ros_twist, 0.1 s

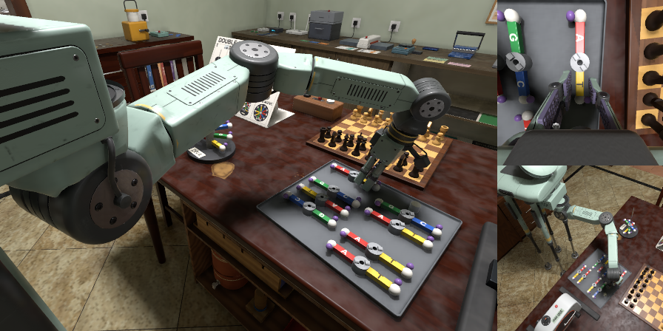R 770 -275 29, 8 24 -97, 95 -32 0, 29. Base. Camera 107 -290 461, 72 42 -56, 51 -86 1

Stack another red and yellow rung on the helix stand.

twist: {linear: {x: 0.004, y: -0.001, z: -0.002}, angular: {x: -0.04, y: 0.01, z: 0.04}}
gripper: {position: 0.000}
cmd_vel: {linear: {x: 0.000, y: 0.000}, angular: {z: 0.00}}
